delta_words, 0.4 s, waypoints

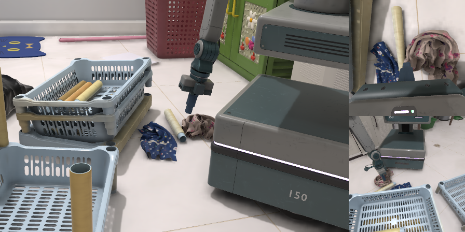R 90 581 1363, -19 98 -5, 94 20 26, 0. Camera 672, 3 41 91, 100 -7 0

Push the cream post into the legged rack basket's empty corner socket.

R down 36 near 2 cw 1 tipleft 1 open 1
